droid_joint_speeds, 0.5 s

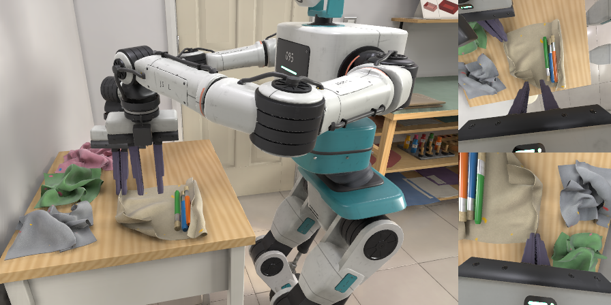R joints 82 7 -86 57 -98 80 -37, 584 -11 819, 8 11 -99, 100 -4 8, 2. L joints 90 36 -84 90 93 -92 -37, 502 152 910, 0 -9 -100, -100 4 0, 29. Torso joints 308. Base. Camera 470 790 1270, -19 -89 -41, -98 21 0

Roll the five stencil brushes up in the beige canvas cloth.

[0.02, 0.00, -0.01, 0.01, 0.02, 0.00, 0.00, 0.96, 0.00, 0.04, -0.02, 0.21, 0.01, 0.04, 0.17, 0.62, -0.006, 0.000, 0.000, 0.000]
